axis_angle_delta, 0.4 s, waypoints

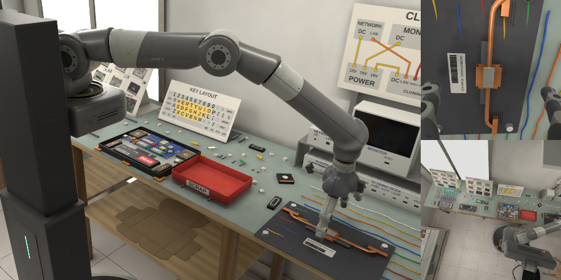R 412 -662 76, 7 -1 -100, 100 -3 7, 152, tips 0 -91 177, 30 125 157, 0 90 178, -30 124 157. Base. Camera -566 -876 768, 74 50 -45, 59 -81 6

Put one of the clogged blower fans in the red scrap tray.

position: 0.1 1.0 0.9; gripper: 13.5; thumb: 0.0 1.0 0.0; index: 0.0 0.0 0.0; middle: 0.0 -1.3 -0.1; ring: 0.0 0.1 0.1
base: 0.0 0.0 0.0
